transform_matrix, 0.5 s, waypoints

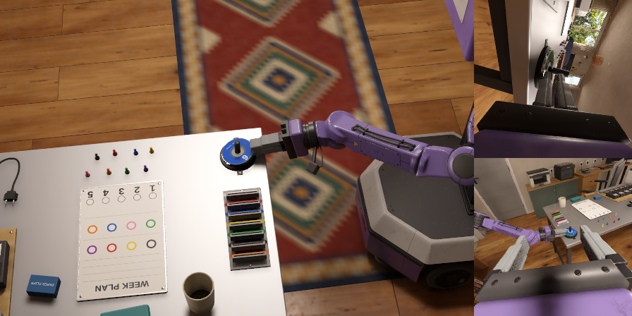R 479 -71 298, 29 92 -26, 95 -29 4, 94. L 612 205 33, 98 -4 -21, 21 -1 98, 12. Camera 693 1364 1602, -2 -58 -81, -100 9 -4
right matrix: 0.042 0.955 0.294 0.479 0.263 -0.294 0.919 -0.071 0.964 0.039 -0.264 0.298; gripper: 0.094
left matrix: 0.036 0.210 0.977 0.612 0.999 -0.006 -0.035 0.205 -0.001 0.978 -0.211 0.033; gripper: 0.012

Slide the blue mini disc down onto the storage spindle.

right matrix: 0.043 0.955 0.294 0.479 0.264 -0.294 0.919 -0.071 0.964 0.038 -0.265 0.298
left matrix: 0.044 0.216 0.975 0.593 0.999 -0.034 -0.038 0.207 0.025 0.976 -0.217 0.038
